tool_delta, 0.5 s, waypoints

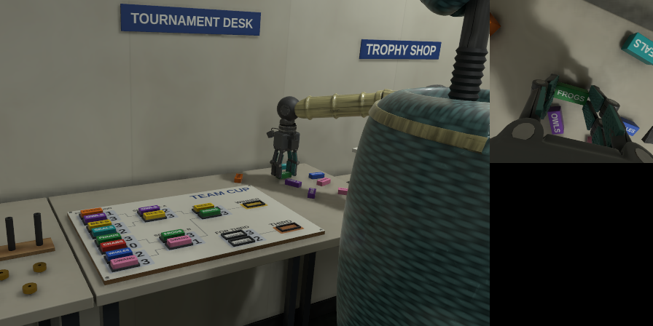R 170 525 1639, 0 100 0, 84 0 55, 55. Base. Camera 545, 2 29 96, 100 -5 0

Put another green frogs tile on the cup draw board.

R471458452500500501489 B500500500
